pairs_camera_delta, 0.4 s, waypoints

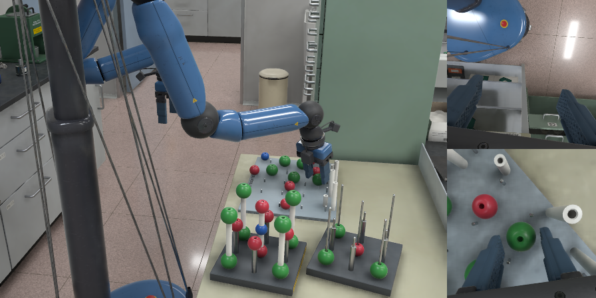R 282 81 1586, 20 79 58, 73 28 -63, 47. L -185 -116 1772, 0 91 40, 27 -39 88, 94. Base. Camera 761, 0 -91 -41

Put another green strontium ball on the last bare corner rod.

R: position x=+0 y=+10 z=+4 rotation rx=+0.0 ry=+0.1 rz=-0.1 | L: position x=+0 y=+0 z=+0 | base forward=+0 left=+0 turn_left=+0.0
